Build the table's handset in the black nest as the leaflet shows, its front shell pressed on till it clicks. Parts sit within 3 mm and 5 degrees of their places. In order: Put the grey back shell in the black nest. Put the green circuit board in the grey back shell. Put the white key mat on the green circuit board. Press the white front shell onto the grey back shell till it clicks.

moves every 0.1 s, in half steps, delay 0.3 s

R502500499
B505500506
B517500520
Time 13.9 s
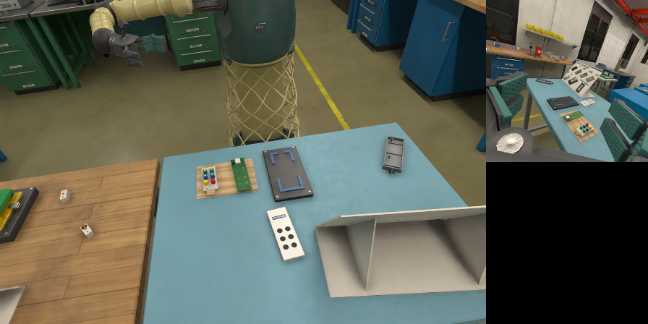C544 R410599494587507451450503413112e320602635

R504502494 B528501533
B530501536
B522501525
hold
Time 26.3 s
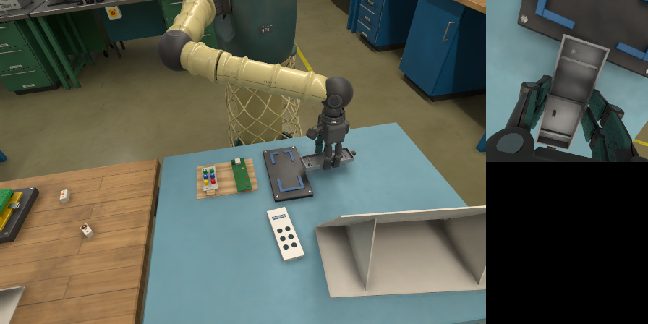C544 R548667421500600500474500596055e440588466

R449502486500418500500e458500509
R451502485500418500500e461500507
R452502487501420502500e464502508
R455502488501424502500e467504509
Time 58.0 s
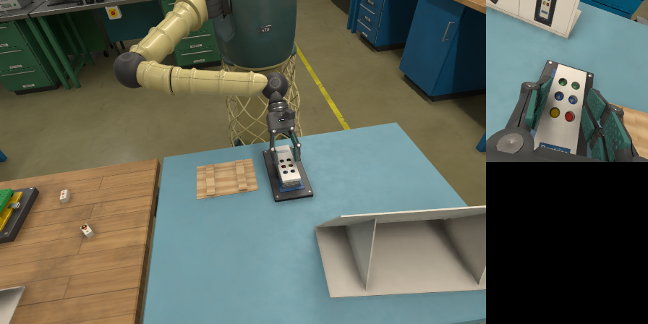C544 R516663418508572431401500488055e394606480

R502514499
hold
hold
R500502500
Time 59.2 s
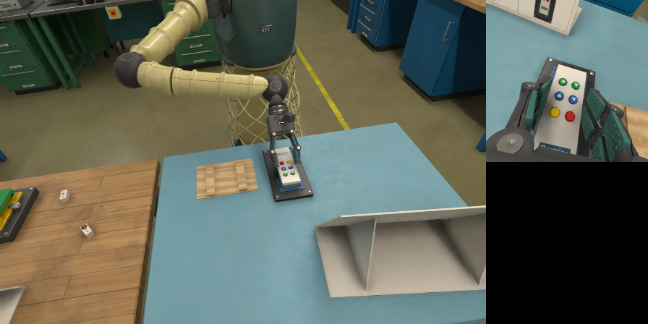C544 R516665418508571431401500488055e395606480

R500504500e499512503
R501504502e501512502
Re500502500
R501500502
hold
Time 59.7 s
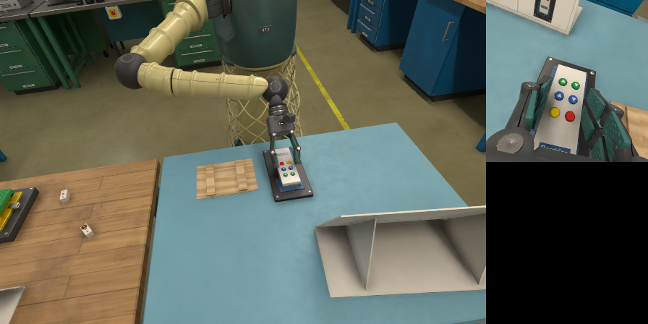C544 R516666418508572431401500488055e395607480

hold
R500500500500500500525
hold
hold
hold
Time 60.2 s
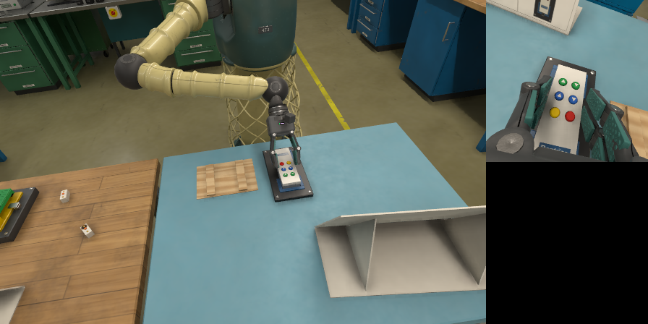C544 R516666418508571431401500488055e395607480

R501494502
R501482502
R500466504
R499448512e496478500
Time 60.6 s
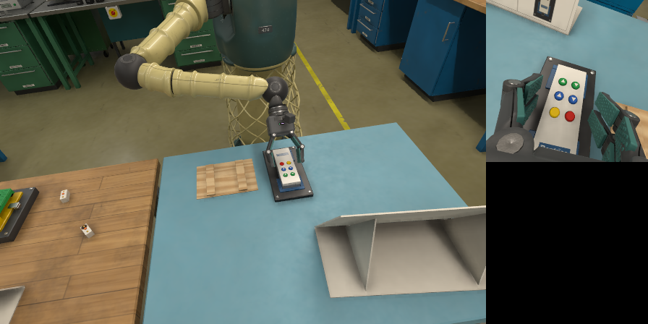C544 R516666418508571431401500488080e395607480

R497438528e490476502
R495436546e486472504
R494440558e485470505
R495444560e485472505
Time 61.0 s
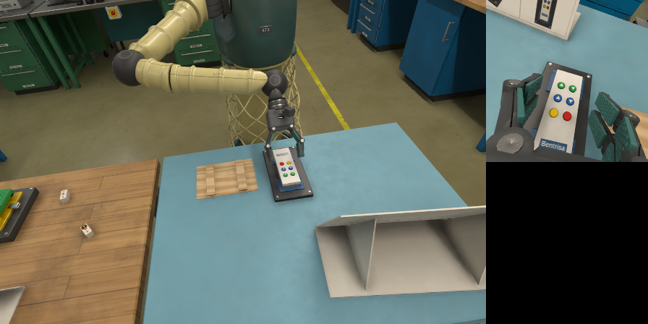C544 R516659419508571430401500488080e394604480

R497454550e488476503
R498470534e498486501
R499486518
R500494504
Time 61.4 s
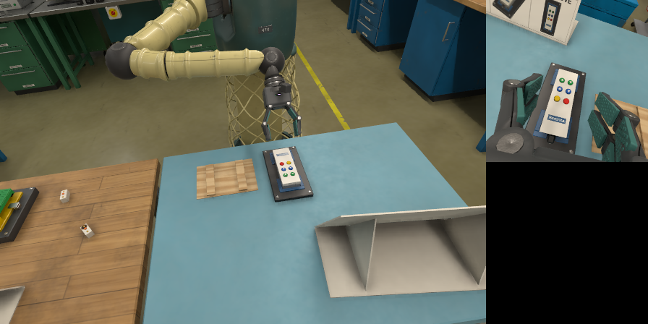C544 R515645431509571430401500488080e390598481

hold
hold
R501500502
hold
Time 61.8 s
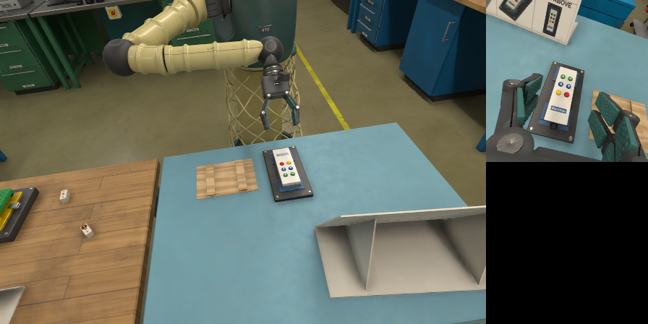C544 R514641436509571431401500488080e390595481

hold
hold
hold
hold
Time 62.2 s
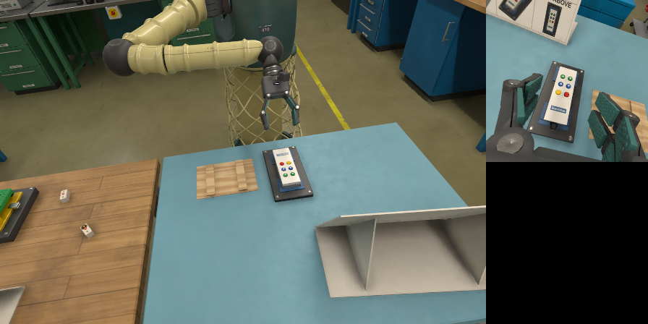C544 R514641436508571431401500488080e390595481

hold
hold
hold
hold
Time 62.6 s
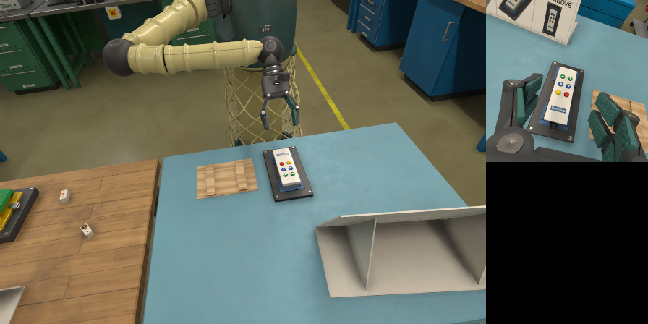C544 R514641436508571431401500488080e390595481

done
